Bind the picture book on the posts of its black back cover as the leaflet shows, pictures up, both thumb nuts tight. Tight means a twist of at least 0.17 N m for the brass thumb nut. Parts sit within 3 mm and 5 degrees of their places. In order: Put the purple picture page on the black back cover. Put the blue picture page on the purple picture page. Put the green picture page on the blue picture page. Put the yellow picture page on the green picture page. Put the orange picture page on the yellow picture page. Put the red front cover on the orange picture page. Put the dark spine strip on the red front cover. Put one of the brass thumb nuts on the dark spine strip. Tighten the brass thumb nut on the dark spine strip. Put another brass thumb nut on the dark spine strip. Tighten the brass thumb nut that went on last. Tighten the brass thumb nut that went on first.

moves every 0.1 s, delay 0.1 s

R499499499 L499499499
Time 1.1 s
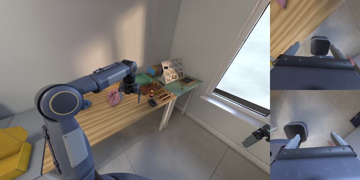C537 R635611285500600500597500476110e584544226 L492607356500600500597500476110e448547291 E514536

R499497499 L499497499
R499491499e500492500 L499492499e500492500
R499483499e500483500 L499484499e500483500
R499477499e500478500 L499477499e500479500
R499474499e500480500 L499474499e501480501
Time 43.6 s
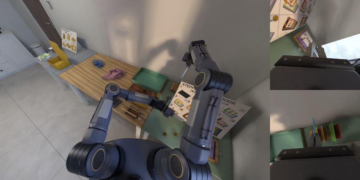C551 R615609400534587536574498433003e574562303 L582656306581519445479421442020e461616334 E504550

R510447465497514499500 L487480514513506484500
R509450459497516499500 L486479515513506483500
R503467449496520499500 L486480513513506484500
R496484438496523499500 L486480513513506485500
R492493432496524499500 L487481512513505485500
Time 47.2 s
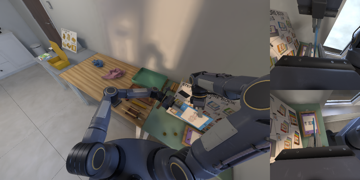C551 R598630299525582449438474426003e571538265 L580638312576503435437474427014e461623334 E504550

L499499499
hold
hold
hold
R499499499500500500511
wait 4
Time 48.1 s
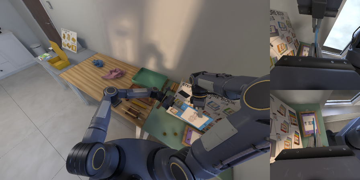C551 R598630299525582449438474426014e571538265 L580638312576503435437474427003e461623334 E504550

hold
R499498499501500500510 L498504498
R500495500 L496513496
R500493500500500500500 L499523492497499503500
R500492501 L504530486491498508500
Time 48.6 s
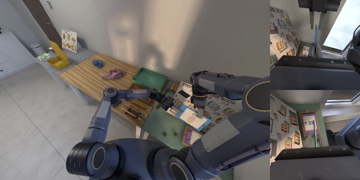C551 R598629300525583450438474426024e571537264 L580644310576503435438472427003e460626334 E504550

R501492501 L512530481483497514500
R502492500 L519524478477495520500
R505493499 L524521477474495523500
R509493498 L525520477473494524500
R513492497 L525521477473494525500
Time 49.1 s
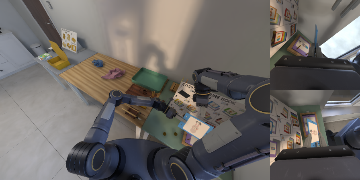C551 R601625300525583450438474426024e572537263 L591658299580506440465424446003e470629332 E504550

R516492496 L524521476473494524500
R515493496 L523520477474494523500
R511495497 L520518480477495521500
R506497498 L516516484482496516500
L510516489488497511500
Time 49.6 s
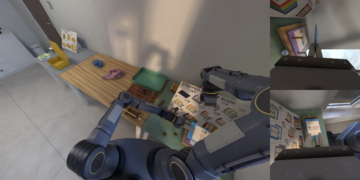C551 R608622299525583450438474426024e573537262 L603669288582513444506401486003e484629327 E504550

L505516493493499506500
L501516497497500502500
L500512499
L499504500
L499500499
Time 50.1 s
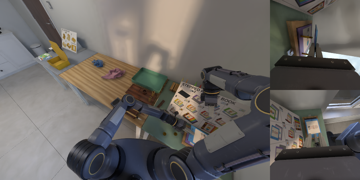C551 R608622299525583450438474426024e573537262 L605676286582514444512401493003e487633325 E504550

hold
hold
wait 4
L498499498500499500500
L498501498
L499503499
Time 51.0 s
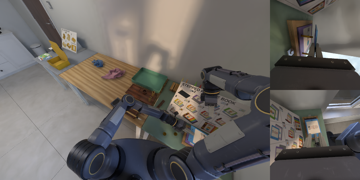C551 R608622299525583450438474426024e573537262 L605677286582514445512401492003e487633325 E504550

L499504499
L499503499500500499500
L499503499
L499504499
L499499499500500500500
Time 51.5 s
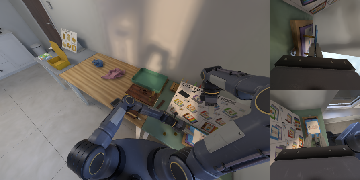C551 R608622299525583450438474426024e574537262 L605678286582512445510401493003e487636325 E504550

hold
hold
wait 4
L500498499
L501497499500501501500
hold
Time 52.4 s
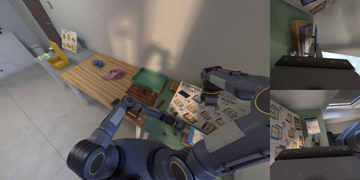C551 R608622299525583450438474426024e573537262 L605678286582513445511401493003e488634325 E504550

L500500500
L499503500
L499504499
L499503499
L499503499
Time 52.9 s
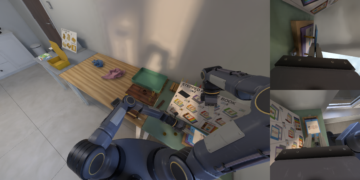C551 R608622299525583450438474426024e573537262 L605679286582514444512401493003e488635324 E504550

L499503499
hold
hold
R500499500500499500500 L499498500501500500510
R503498506501495500500 L499498500500500500506
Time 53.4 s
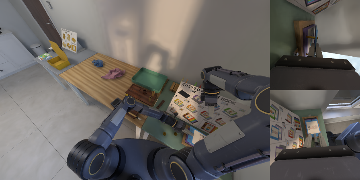C551 R608622299525583450438474426024e573537262 L605681286582514444512401493003e488635324 E504550

R507497514502489500500 L499499499
R514496525504480500500
R519494535505473501500
R524493543506467501500
R526492548507463501500 L499500499501500500500
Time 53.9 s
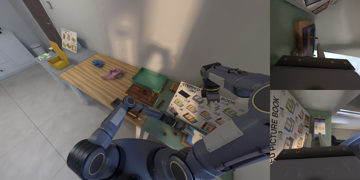C551 R616620313539586466468478408024e574538264 L605680286582514444512401493013e488635324 E504550

R526491551507462500500 L497501500503500503500
R525492554507461500500 L496502501504500506500
R525494559507461501500 L496503503505500508500
R526495565508462501500 L495504503506500508500
R525498569508464501500 L495504503506500508500
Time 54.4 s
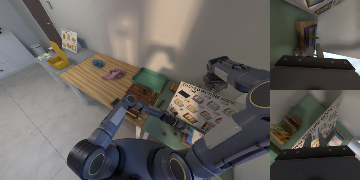C551 R631617343546588509537490408024e578541269 L604682287580525445521403486009e489627325 E504550

R524503571507466500500 L494504503505500508500
R522515566506473500500 L491502505503500505500
R520527561505480500500 L488500506502500502500
R518538555504485500500 L487499507
R516547548503488500500 L487496507
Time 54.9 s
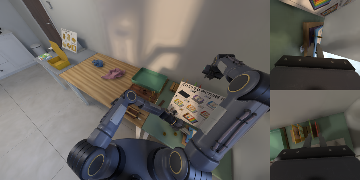C551 R643626380532587538578498438024e590559292 L599684289577536448531407480009e488619326 E504550

R510551530502493500500 L488488506
R504553515502497500500 L489481504
R500541505 L491479504500500501500
R499529500 L493481503
R499514498 L495488501
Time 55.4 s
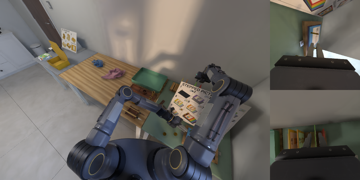C551 R647651392528586543584500445024e596574301 L594676293577537448532407480009e482611328 E504550

R499504499500500500500
R498499499
L500499499501500500500
hold
hold
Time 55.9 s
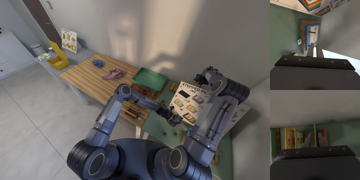C551 R647654392528586543584500445024e596575301 L593674293577538448532407480009e482610328 E504550

hold
R500506500
R500514501
R500520501
R501522501
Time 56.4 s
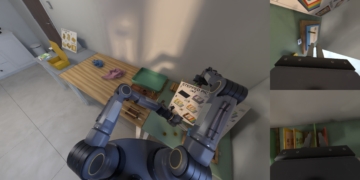C551 R647658392528586543584500445024e596578303 L593674293577538448532407479009e482610328 E504550

R501521500
R500515500
R499506500
hold
R499499499
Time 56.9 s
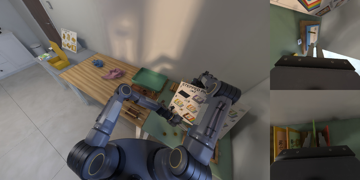C551 R648667393528586543584500445024e597582305 L593674293577538448532407479009e482610328 E504550

R499499499500500500476
hold
hold
hold
hold
hold
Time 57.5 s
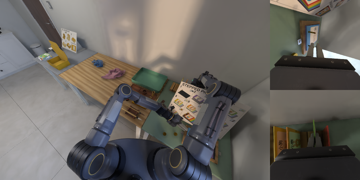C551 R648667393528586543584500445003e597582305 L593674293577538448532407479009e482610328 E504550

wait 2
R499489499 L497497502502501497511
R499478499 L495493505504502494500
R499468499 L493490506506503492500
R499460499 L491487508508503491500
R498449497 L489483511510504488500
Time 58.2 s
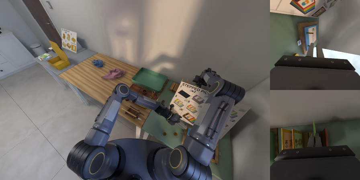C551 R648655393528586543584500445003e596577302 L591670296579534448521407470020e477611330 E504550

R496438494 L487481513513506485500
R492435488500502500500 L486479515514506483500
R489434481499505500500 L485477516514506482500
R487438478498509500500 L485478515514507482500
R488437477498513500500 L485477516515507482500
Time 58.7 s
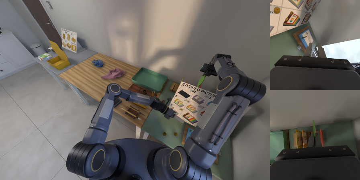C551 R644620386532586540579499439003e589560293 L583659305581522446487417446020e464615333 E504550

R489439477497514500500 L485478515515506483500
R488439476497515499500 L485477516515506482500
R483446469496519499500 L485477516514507482500
R478456460496522499500 L485478515514507482500
R472473449496525499500 L485479514514506482500
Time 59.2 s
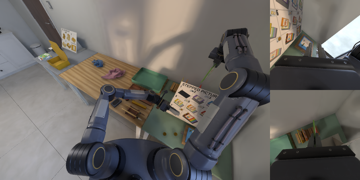C551 R636590370543587523556494417003e579549285 L576647314580510441455444430020e455619334 E504550

R467491440495528500500 L486480512513505484500
R465500437494529500500 L488483511511505487500
R465504438494529499500 L491487508508504490500
R466516441494529499500 L493490506506503492500
R468530445494529500500 L494493504505502494500
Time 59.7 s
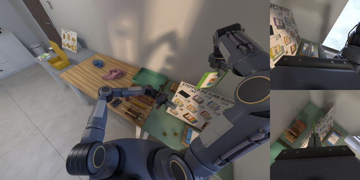C551 R619591338548587491507486401003e571538267 L570639320576504435439470426020e452622334 E504550

R471541450495528500500 L496496502
R472547455495526499500 L499498500500500499500
R472550455495526500500
R472549456495526500500
R474543460496524500500 L499499499
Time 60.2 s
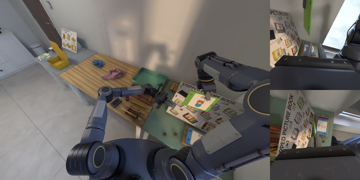C551 R604617313536585461458478412003e570537264 L570638321576503435438474426020e452622334 E504550

R476538465497521500500
R482528473498515500500
R489517483498509500500
R494508491499505500500
R498502497
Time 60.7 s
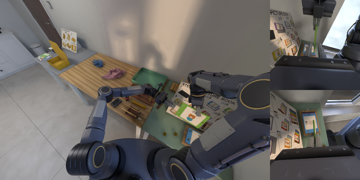C551 R596631301526583450438474426003e569537266 L570638321576503435438474426020e452622334 E504550

hold
hold
hold
L505499494
L511499489
L516500484
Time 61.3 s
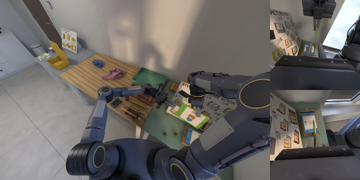C551 R596631301525583450438474426003e569537266 L571638319576503435438474426020e454622334 E504550

L518500482
L515500484500500499500
L511500488
L505500494
L501499497
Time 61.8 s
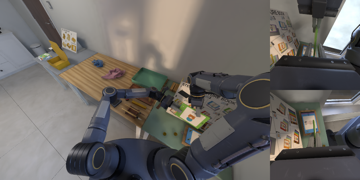C551 R596631301525583450438474426003e569537266 L579638312576502435437474427020e460623334 E504550

hold
L499499499501500500480
hold
hold
hold
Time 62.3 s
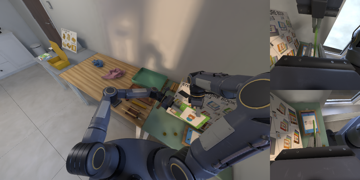C551 R596631301525583450438474426003e569537266 L579638312576503435437475426017e460623334 E504550

hold
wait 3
R499499499500500500511
hold
hold
hold
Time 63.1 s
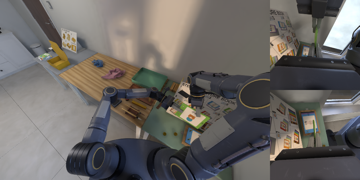C551 R596631301525583450438474426012e569537266 L579638312576503435437475426003e460623334 E504550

hold
hold
R499498500500500500510 L499504498
R500495500 L497514496
R500492500 L498523492496500503500
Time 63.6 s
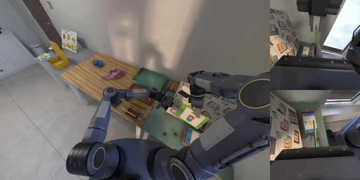C551 R596630301525583450438474426024e569537266 L579641311576503435437475426003e459625334 E504550

R500491500 L504529486490498508500
R501492500 L512529482484496515500
R503492500 L520524479478495520500
R507492499 L525521476473495524500
R513492497 L526521475472494525500
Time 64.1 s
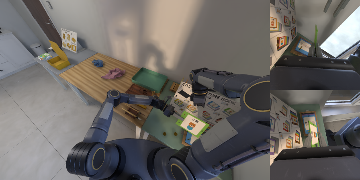C551 R598626301525583450438474426024e570537264 L587656301579505439456434439003e467629332 E504550

R517492495 L526521476472494525500
R519493494 L526520476473494524500
R517494495 L524519478475494523500
R513494496 L521518479476495521500
R507496497 L516515484481496517500
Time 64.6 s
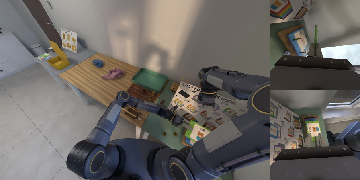C551 R607622299525583450438474426024e572537262 L601667289582511443500402480003e482629328 E504550

L511516488487497512500
L505516493493498506500
L501516497
L500512499
L499505499
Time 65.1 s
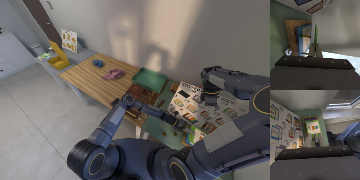C551 R608622299525583450438474426024e573537262 L605676286582514444512401493003e487633325 E504550

hold
hold
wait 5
L500500499
L500501499
L499503499
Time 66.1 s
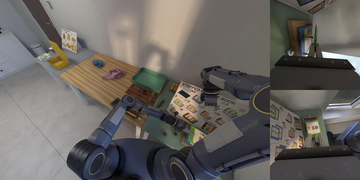C551 R608622299525583450438474426024e573537262 L605677286582514444512401493003e487633325 E504550

L499504499
L499504499
L499503499
L499503499
L499502499
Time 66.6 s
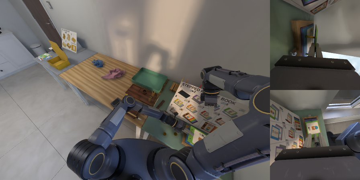C551 R608622299525583450438474426024e573537262 L605679286582514444512401493003e488635324 E504550

L499501500
hold
L499499499
hold
R501498505 L499499499500500500510
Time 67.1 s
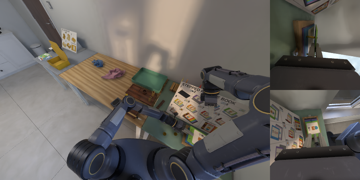C551 R608622299525583450438474426024e573537262 L605680286582514444512401493003e488636324 E504550

R505497515501498500500 L499499500500500500506
R511495529502494500500
R517492545502491500500 L499499499
R521490558502489500500
R523490566502487500500e500522547
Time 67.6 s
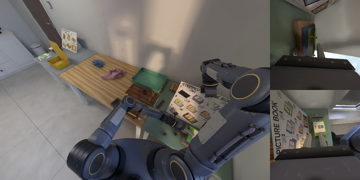C551 R616619319531584455447476419024e570542277 L605680286582514444512401493009e488635324 E504550

R521492569503482500500 L498500500501500501500
R516494570505476500500 L497502501503500505500
R511495573506469500500 L495504502505500508500
R506497573507464500500 L494504503506500508500
R503502573507461501500 L492504504505500507500
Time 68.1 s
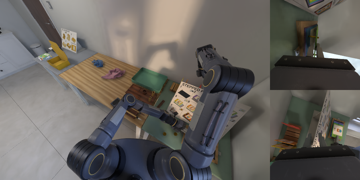C551 R624617359545587482493483402024e571554296 L603681286580525445521403487009e489628325 E504550

R500508569507461501500 L489504506504500505500
R497516567508460500500 L486504508503500504500
R494526567509458500500 L484504510
R492533564508458501500 L484497509
R492535556508461501500 L487487507501500502500
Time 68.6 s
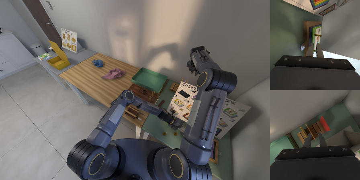C551 R623629396540588527564495423024e578566305 L597682291578532447527405483009e485622327 E504550

R494539542507470501500 L489482505502500504500
R496547523504483500500 L491481504503501504500
R497546509502493500500 L493485502
R497536502502497500500 L496492500501500501500
R498519500 L499498499
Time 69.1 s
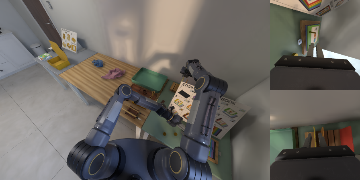C551 R621652408528586543584500445024e584578310 L593674293576538448532407480009e482610328 E504550

R499507499
hold
hold
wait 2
R499506499
R499514500
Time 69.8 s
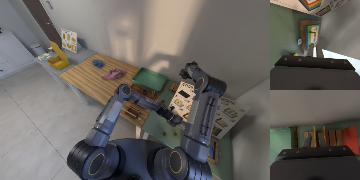C551 R621654409528585544584500445024e584579311 L593674293576538448532407480009e482610328 E504550

R499521500499500500500
R499523500
R499520500
R499515500
R499507500
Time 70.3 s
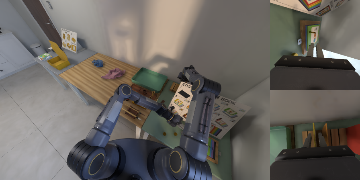C551 R621666409528586543584500445024e584586314 L593674293576538448532407480009e482610328 E504550

hold
R499498499
R498498499500501500476
hold
R499499499
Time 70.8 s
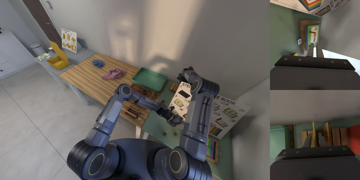C551 R621667409528586543583500445024e584586315 L593674293576538448532407480009e482610328 E504550

hold
hold
hold
hold
hold
